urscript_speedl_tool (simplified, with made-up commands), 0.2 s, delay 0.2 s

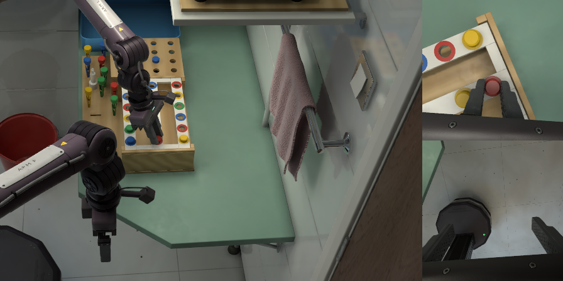R -106 1255 798, 0 100 0, 10 0 -99, 110. L -14 1465 1256, 32 94 -12, -36 0 -93, 21. Base. Camera 2317, 7 76 65, 100 -9 0

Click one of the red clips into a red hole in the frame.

right: speedl(in_tool([-0.003, 0.000, -0.001, 0.00, 0.00, 0.00]), a=5)
right: rq_move(0)
left: speedl(in_tool([-0.002, 0.001, -0.002, 0.00, 0.00, 0.00]), a=5)
left: rq_move(255)
set_base([0.000, 0.000, 0.00])
